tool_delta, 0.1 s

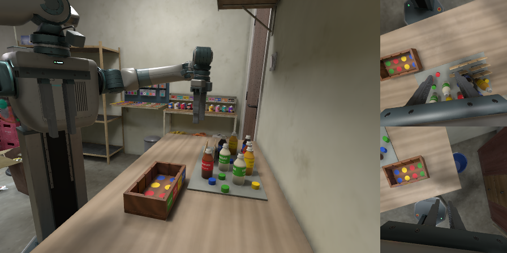R -295 125 422, 0 100 0, -59 0 -81, 26. L 45 159 792, -1 100 0, 35 0 94, 71. Base. Camera 1180, 1 24 97, 100 -4 0

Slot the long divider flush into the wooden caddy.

R489532501 L499516516500500474483 B500500500
